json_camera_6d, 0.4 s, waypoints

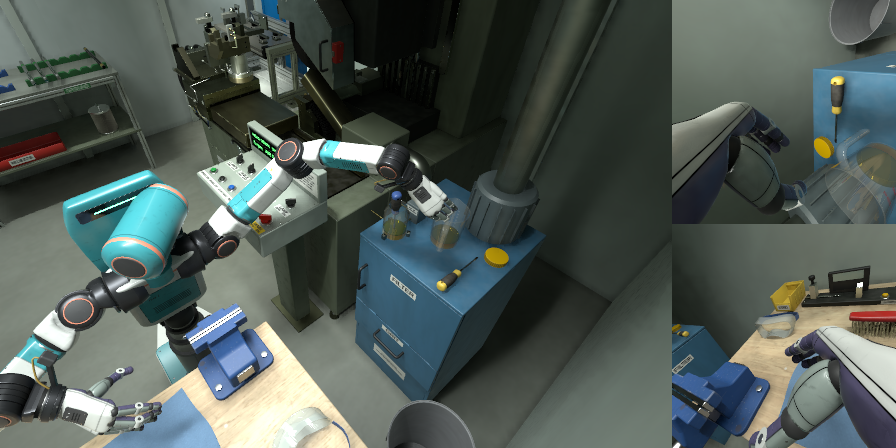R -415 353 771, 48 -2 88, 76 51 -41, 93, tips 15 -10 122, 21 103 119, 4 105 123, -13 105 119, -28 102 98. L 297 -47 1057, 60 9 79, -40 -82 40, 47, tips 15 -16 122, 20 -78 123, 4 -79 123, -13 -79 120, -28 -83 106. Camera 944, 0 -72 -70
{"right": {"position": [-0.415, 0.353, 0.771], "rotation": [0.437, -0.862, -0.258, 0.760, 0.507, -0.406], "gripper": 0.093, "thumb": [0.015, -0.010, 0.122], "index": [0.021, 0.103, 0.119], "middle": [0.004, 0.105, 0.123], "ring": [-0.013, 0.105, 0.119], "little": [-0.028, 0.102, 0.098]}, "left": {"position": [0.297, -0.047, 1.057], "rotation": [-0.688, 0.564, 0.456, -0.404, -0.820, 0.404], "gripper": 0.047, "thumb": [0.015, -0.016, 0.122], "index": [0.020, -0.078, 0.123], "middle": [0.004, -0.079, 0.123], "ring": [-0.013, -0.079, 0.120], "little": [-0.028, -0.083, 0.106]}}

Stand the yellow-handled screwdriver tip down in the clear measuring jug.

{"right": {"position": [-0.415, 0.353, 0.771], "rotation": [0.437, -0.862, -0.258, 0.761, 0.507, -0.405], "gripper": 0.093, "thumb": [0.015, -0.010, 0.122], "index": [0.021, 0.103, 0.119], "middle": [0.004, 0.105, 0.123], "ring": [-0.013, 0.105, 0.119], "little": [-0.028, 0.101, 0.098]}, "left": {"position": [0.327, 0.048, 1.074], "rotation": [-0.627, 0.707, 0.327, -0.515, -0.691, 0.508], "gripper": 0.038, "thumb": [0.015, -0.026, 0.120], "index": [0.021, -0.072, 0.123], "middle": [0.004, -0.075, 0.123], "ring": [-0.013, -0.079, 0.120], "little": [-0.028, -0.081, 0.106]}}
